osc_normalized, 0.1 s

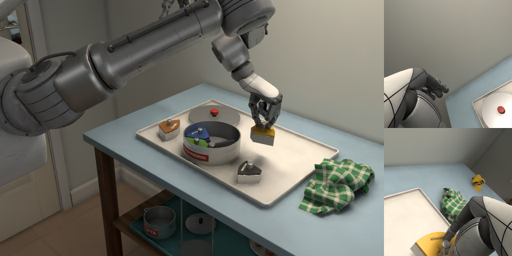R 623 -393 129, 1 0 -100, 24 -97 0, 4, tips 16 36 134, 17 63 135, 7 49 67, -11 46 61. L 668 -36 344, 0 0 -100, -100 0 0, 104, tips 9 10 133, 25 -112 135, 6 -113 135, -11 -113 131. Base. Camera -308 -891 669, 68 55 -47, 63 -78 1

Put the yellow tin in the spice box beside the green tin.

[-0.035, 0.045, 0.002, 0.002, 0.004, -0.173, 1.00, 0.000, 0.000, 0.000, 0.000, 0.000, 0.000, 0.000, 0.000, 0.000, 0.000, 0.000, 0.000, 0.000, 0.000, 0.000, 0.000, 0.000, 0.000, -1.00, 0.000, 0.000, 0.000, 0.000, 0.000, 0.000, 0.000, 0.000, 0.000, 0.000, 0.000, 0.000, 0.000, 0.000, 0.000]
